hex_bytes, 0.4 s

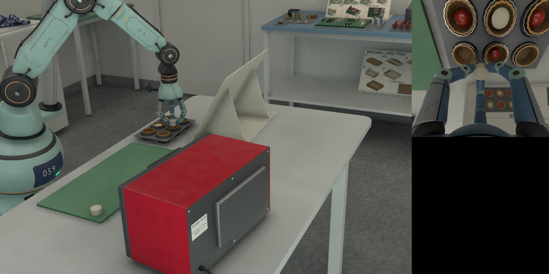R -157 700 1793, 0 100 -1, 84 0 55, 26, tips 0 -20 147, 19 11 147, -19 11 146. Base. Camera 1520, -2 40 92, 100 5 0

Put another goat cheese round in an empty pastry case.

AAAB0C83C800800800EB28007EE808807801806800800800800800800
